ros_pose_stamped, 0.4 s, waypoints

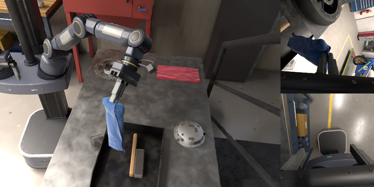R 373 59 245, 0 0 -100, 0 -100 0, 110. L 587 533 328, 67 -41 -62, 34 -57 75, 4. Camera 1137 570 903, -71 7 -70, 5 100 4
right_pose: {position: {x: 0.3728, y: 0.0586, z: 0.2446}, orientation: {x: 1.000, y: 0.000, z: -0.001, w: 0.001}}
right_gripper: {position: 0.1100}
left_pose: {position: {x: 0.5870, y: 0.5330, z: 0.3276}, orientation: {x: 0.844, y: 0.311, z: 0.271, w: 0.343}}
left_gripper: {position: 0.0036}

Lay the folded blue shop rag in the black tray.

right_pose: {position: {x: 0.3727, y: 0.0584, z: 0.2446}, orientation: {x: 1.000, y: 0.000, z: -0.001, w: 0.001}}
left_pose: {position: {x: 0.6909, y: 0.5125, z: 0.3197}, orientation: {x: 0.717, y: 0.481, z: 0.315, w: 0.394}}
left_gripper: {position: 0.0002}
